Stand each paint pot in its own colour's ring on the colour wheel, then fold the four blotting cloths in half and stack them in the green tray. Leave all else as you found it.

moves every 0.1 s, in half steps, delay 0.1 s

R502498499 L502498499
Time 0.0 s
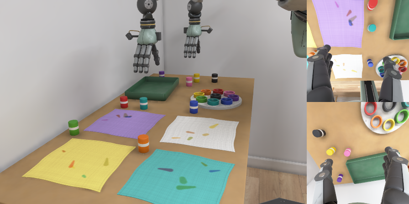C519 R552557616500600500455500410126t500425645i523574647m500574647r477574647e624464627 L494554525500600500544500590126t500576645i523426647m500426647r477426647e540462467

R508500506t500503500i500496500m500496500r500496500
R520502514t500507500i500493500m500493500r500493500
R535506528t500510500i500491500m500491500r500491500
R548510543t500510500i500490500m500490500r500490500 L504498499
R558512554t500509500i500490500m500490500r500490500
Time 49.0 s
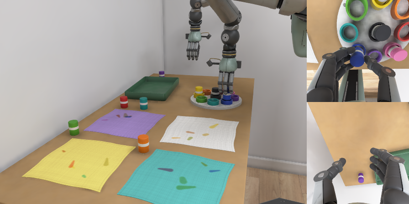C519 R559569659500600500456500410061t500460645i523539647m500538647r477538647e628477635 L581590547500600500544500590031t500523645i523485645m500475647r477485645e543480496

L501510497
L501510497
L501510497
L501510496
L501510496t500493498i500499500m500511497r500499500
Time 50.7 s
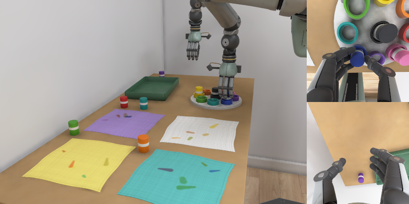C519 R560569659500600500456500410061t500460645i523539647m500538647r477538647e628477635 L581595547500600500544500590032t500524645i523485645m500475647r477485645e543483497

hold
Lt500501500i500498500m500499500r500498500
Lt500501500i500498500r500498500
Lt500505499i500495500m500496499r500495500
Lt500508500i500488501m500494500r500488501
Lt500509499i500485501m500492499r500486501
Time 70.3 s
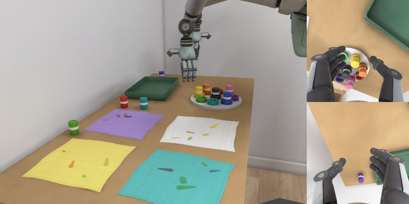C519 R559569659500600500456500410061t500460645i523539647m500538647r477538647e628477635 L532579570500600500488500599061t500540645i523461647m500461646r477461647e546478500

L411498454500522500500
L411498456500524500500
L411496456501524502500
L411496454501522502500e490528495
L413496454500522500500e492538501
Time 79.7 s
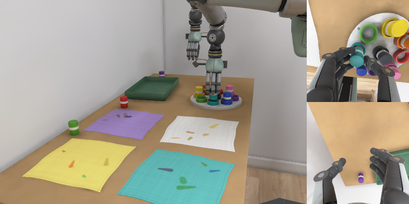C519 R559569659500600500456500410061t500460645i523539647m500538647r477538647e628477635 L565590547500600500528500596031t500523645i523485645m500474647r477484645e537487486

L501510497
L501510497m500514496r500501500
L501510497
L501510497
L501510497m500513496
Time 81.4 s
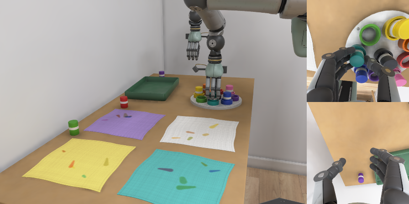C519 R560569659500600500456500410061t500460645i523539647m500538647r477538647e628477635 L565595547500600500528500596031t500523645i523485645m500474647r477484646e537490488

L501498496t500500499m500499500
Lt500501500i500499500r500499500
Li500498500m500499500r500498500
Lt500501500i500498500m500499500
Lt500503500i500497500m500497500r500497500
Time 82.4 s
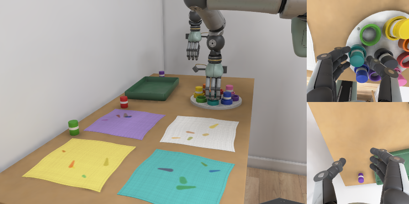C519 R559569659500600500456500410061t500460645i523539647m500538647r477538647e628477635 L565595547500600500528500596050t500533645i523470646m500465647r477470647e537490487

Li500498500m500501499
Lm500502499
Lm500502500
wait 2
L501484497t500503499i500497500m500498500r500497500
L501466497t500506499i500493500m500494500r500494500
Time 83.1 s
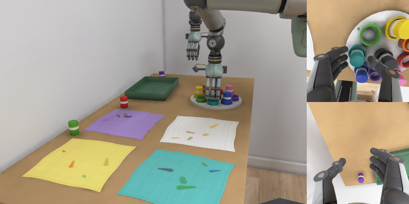C519 R559569659500600500456500410061t500460645i523539647m500538647r477538647e628477635 L565594547500600500528500596051t500535645i523467646m500466647r477467647e537490487

L497444497t500506500
L488432496e507442489
L461436492e504434475
L432450487e501450466
L410472484
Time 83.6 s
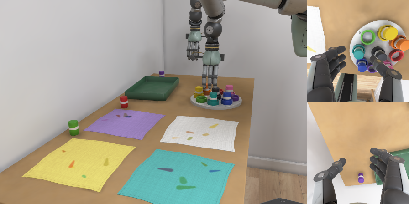C519 R560569659500600500456500410061t500460645i523539647m500538647r477538647e628477635 L557579546499600500528500596062t500540645i523461646m500461647r477462647e538476481

L401492483
L401498483
L401498481
L401498483
L401498483
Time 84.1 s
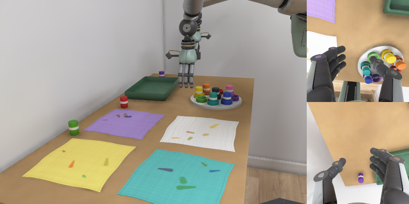C519 R559569659500600500456500410061t500460645i523539647m500538647r477538647e628477635 L530578542500600500528500596062t500540645i523461646m500461647r477462647e536476474

L401500483
L403500482
L409500482
L422498486
L442498490
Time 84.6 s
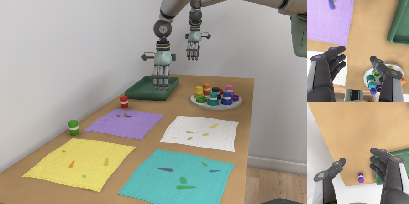C519 R559569659500600501456500410061t500460645i523539647m500538647r477538647e628477635 L505578538500600500528500596062t500540645i523461646m500461647r477462647e536478475

L461498492500500500500
L484498495
L496498495
hold
hold
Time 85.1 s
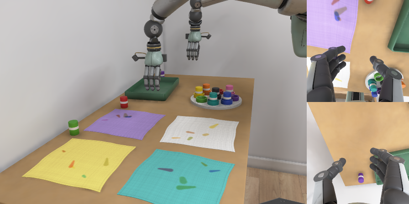C519 R559569659500600500456500410061t500460645i523539647m500538647r477538647e628477635 L499578537500600500528500596062t500540645i523461646m500461647r477462647e536479477

hold
hold
hold
L504498499
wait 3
B502500500
B509500500
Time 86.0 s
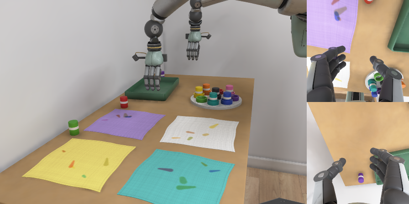C519 R559569659500600501456500410061t500460645i523539647m500538647r477538647e628477635 L499578538500600500528500596062t500540645i523461646m500461647r477462647e536479477

B519500500
B529500500
B537500500
B542500500
B545500500
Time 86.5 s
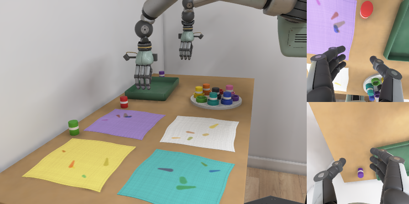C519 R545570666500600500456500410061t500460645i523539647m500538647r477538647e613478642 L485578545500600500528500596062t500540645i523461646m500461647r477462647e522479484

B546500501
B543500501
B538500500
B532500500
B523500500
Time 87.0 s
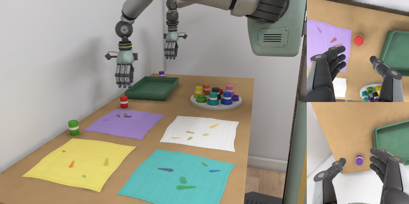C519 R525570676500600500456500410061t500460645i523539647m500538647r477538647e594477652 L465578554500600500528500596062t500540645i523461646m500461647r477462647e502479493

B513500500
hold
hold
hold
hold
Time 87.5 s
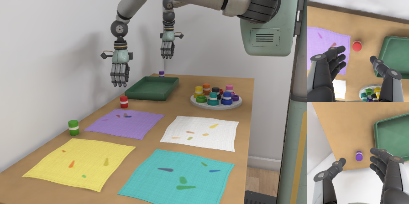C519 R523569677499600501456500410061t500460645i523539647m500538647r477538647e591477653 L463577555500600500528500596062t500540645i523461646m500461647r477462647e499479494

hold
hold
L501500497
hold
hold
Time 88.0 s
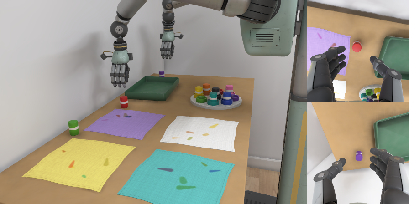C519 R522569677500600500456500410061t500460645i523539647m500538647r477538647e591477653 L462578556500600500528500596062t500540645i523461646m500461647r477462647e499479495

hold
L501506497
L499516498
L499526498
L501532497
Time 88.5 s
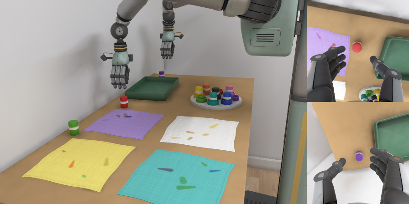C519 R522569677500600500456500410061t500460645i523539647m500538647r477538647e591477653 L462581556500600500528500596062t500540645i523461646m500461647r477462647e499481495

L503536497
L503536497
L501536497
L501536496
L501536497
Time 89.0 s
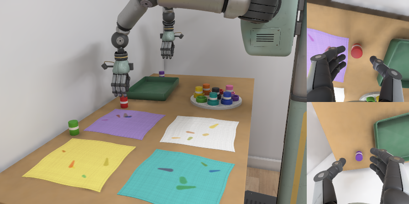C519 R522569677500600500456500410061t500460645i523539647m500538647r477538647e591477653 L462592555500600500528500596062t500540645i523461646m500461647r477462647e498487497

L501536497
L501528497
L503520497
hold
hold
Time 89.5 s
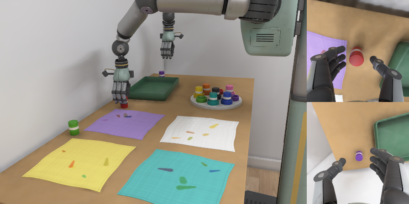C519 R522569677500600500456500410061t500460645i523539647m500538647r477538647e591477653 L462598556500600500528500596062t500540645i523461646m500461647r477462647e498492498

hold
L499498498t500497500i500503500m500503500r500503500
L496498501t500493500i500507500m500507500r500507500
Lt500490500i500510500m500510500r500510500
Lt500488500i500511500m500511500r500511500
Lt500488500i500512500m500512500r500512500
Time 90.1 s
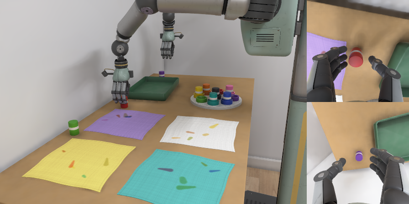C519 R522569677500600500456500410061t500460645i523539647m500538647r477538647e591477653 L461598556500600500528500596048t500534645i523468646m500468647r477469647e498492499

Lt500495499i500504500m500504500r500503500
Lt500495499i500502500m500503500r500503500
Lt500491497i500504499m500505499r500504499
Lt500486496i500506499m500508498r500507498
hold
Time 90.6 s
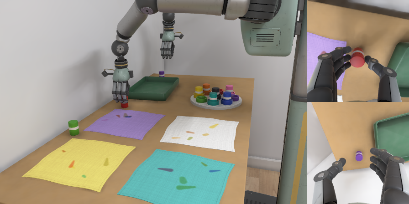C519 R522569677500600500456500410061t500460645i523539647m500538647r477538647e591477653 L461598556500600500528500596032t500524644i523477646m500475647r477478646e498492499

Li500504499m500511497r500505499
Li500503500m500513497
Li500503499m500515496r500503499
hold
hold
L501490497
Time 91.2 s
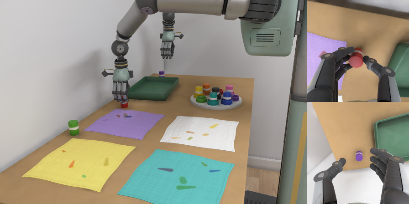C519 R522569677500600500456500410061t500460645i523539647m500538647r477538647e591477653 L461598556500600500528500596031t500521644i523483645m500473647r477483645e498492499

L501482497
L501470497
L501460497
L503450497500502500500
L506444498
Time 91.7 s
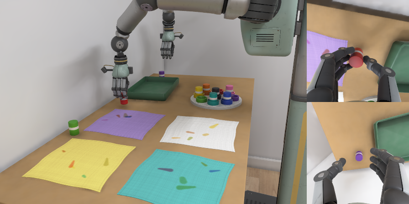C519 R522569677500600500456500410061t500460645i523539647m500538647r477538647e591477653 L461592556500600500528500596031t500521644i523484645m500473647r477483645e498487497

L515438501
L531438504
L554454511500502500500
L575474517
L585490520
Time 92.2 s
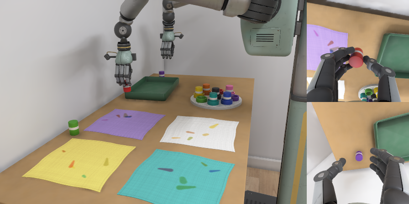C519 R522569677500600500456500410061t500460645i523539647m500538647r477538647e591477653 L470578558500600500530500596031t500521644i523484645m500473647r477483645e499478494

L587496519500502500500
L587498519
L587498519
L587498519
L587498521499502498500
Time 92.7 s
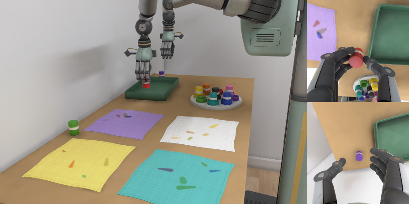C519 R522569677500600500456500410061t500460645i523539647m500538647r477538647e591477653 L493577564499600500530500595031t500521644i523484645m500473647r477483645e500477496

L587500519
L587500519500502500500e511498532
L587498519e511498534
L587496519500502500500e513500538
L587498519e514506542
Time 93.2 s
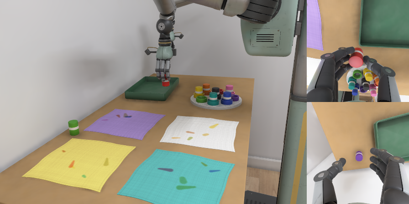C519 R522569677500600500456500410061t500460645i523539647m500538647r477538647e591477653 L516577570500600500532500595031t500521644i523484645m500473647r477483645e503476504

L587500519501502497500e520504546
L587500519e519506544
L587496519500502500500e525500551
L589498519500502500500e536484556
L587498521e539480554
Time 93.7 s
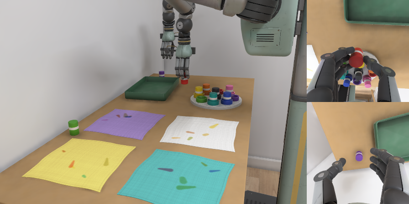C519 R522569677500600500456500410061t500460645i523539647m500538647r477538647e591477653 L540577576500600500533500594031t500521644i523484645m500473647r477483645e509475518

L587498519500502500500
L585498520
L584498518
L585498520502502499500
L580500517
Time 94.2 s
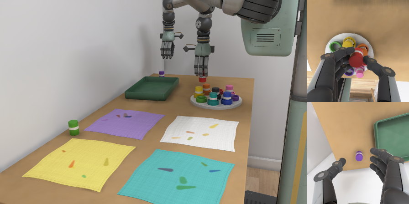C519 R522569677500600500456500410061t500460645i523539647m500538647r477538647e590477653 L563577582500600500534500594031t500521644i523484645m500473647r477483645e520475532

L575504515
L559516512
L546528510500502500500
L527536504
L513536500t500492498m500516495
